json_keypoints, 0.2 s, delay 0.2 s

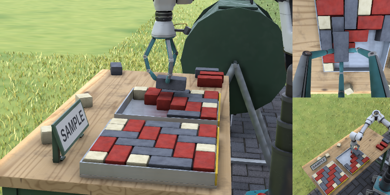R 516 -31 109, -2 0 -100, 78 63 -2, 49, tips 0 -33 198, 29 16 199, -23 14 197. Base. Camera 905 1600 518, -19 -94 -28, -98 19 2
{"arm": {"points": [519.2, -31.3, 228.5, 489.6, -52.8, 109.1, 543.2, -9.1, 108.0], "thumb": [0.0, -32.7, 198.2], "index": [29.2, 16.3, 199.2], "middle": [-22.9, 13.9, 197.5]}, "base": [0.0, 0.0, 0.000]}

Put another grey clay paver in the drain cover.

{"arm": {"points": [549.0, 65.7, 229.9, 524.3, 49.6, 110.4, 566.1, 84.4, 109.5], "thumb": [0.0, -8.6, 191.4], "index": [-0.6, -8.1, 186.3], "middle": [-1.9, 0.9, 190.5]}, "base": [0.2, 0.0, 0.000]}
